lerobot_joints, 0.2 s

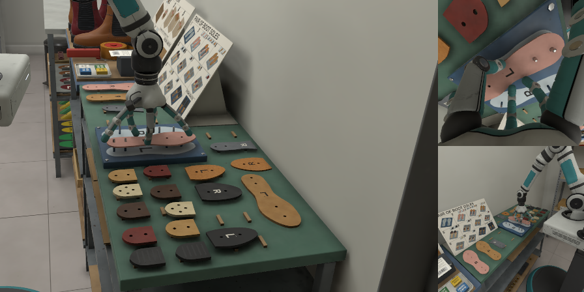R joints -7 23 127 0 30 -93, 470 52 61, 0 0 -100, -17 99 0, 47, tips 0 -29 148, 112 -36 129, 17 27 148, -18 28 148, -111 -36 129. Torso joints 719. Base. Camera 393 -1233 641, 19 89 -42, 98 -18 8
{"j1.pos": -7.1, "j2.pos": 23.4, "j3.pos": 126.7, "j4.pos": 0.1, "j5.pos": 29.9, "j6.pos": -92.7, "grip.pos": 30, "thumb_x.pos": 0.0, "thumb_y.pos": -29.1, "thumb_z.pos": 148.0, "index_x.pos": 111.9, "index_y.pos": -36.4, "index_z.pos": 129.1, "middle_x.pos": 17.1, "middle_y.pos": 26.5, "middle_z.pos": 147.6, "ring_x.pos": -17.8, "ring_y.pos": 28.4, "ring_z.pos": 147.6, "little_x.pos": -111.3, "little_y.pos": -36.1, "little_z.pos": 129.4, "t1.pos": 719.0, "forward.pos": 0.0, "left.pos": 0.0, "turn_left.pos": 0.0}

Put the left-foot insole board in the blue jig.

{"j1.pos": -7.2, "j2.pos": 24.1, "j3.pos": 126.7, "j4.pos": 0.1, "j5.pos": 29.0, "j6.pos": -92.7, "grip.pos": 20, "thumb_x.pos": 0.0, "thumb_y.pos": -7.1, "thumb_z.pos": 137.3, "index_x.pos": 112.2, "index_y.pos": -36.2, "index_z.pos": 129.9, "middle_x.pos": 12.5, "middle_y.pos": 10.7, "middle_z.pos": 140.9, "ring_x.pos": -14.2, "ring_y.pos": 11.3, "ring_z.pos": 141.0, "little_x.pos": -112.0, "little_y.pos": -36.4, "little_z.pos": 128.8, "t1.pos": 719.0, "forward.pos": 0.0, "left.pos": -0.1, "turn_left.pos": 0.0}
